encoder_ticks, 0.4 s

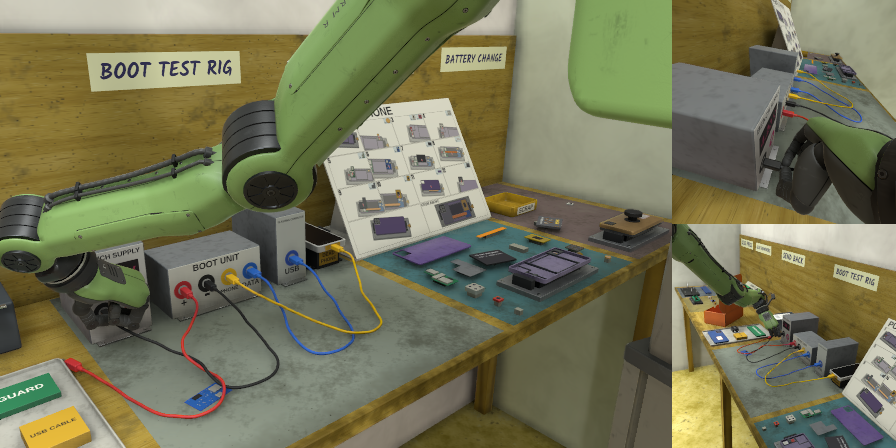R joints 22 36 47 -94 157, 369 -600 37, 16 -37 -91, -98 -18 -10, 0, tips 16 39 106, 19 54 108, 7 45 65, -10 42 58. Torso joints 810. Base. Camera 361 175 426, -38 -87 -32, -92 40 0
2297,2458,2587,983,3836,0,16,39,106,19,54,108,7,45,65,-10,42,58,810,0,0,2048

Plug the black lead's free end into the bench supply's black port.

2306,2462,2572,994,3829,3,18,32,106,18,62,108,6,44,74,-10,40,66,810,0,0,2048
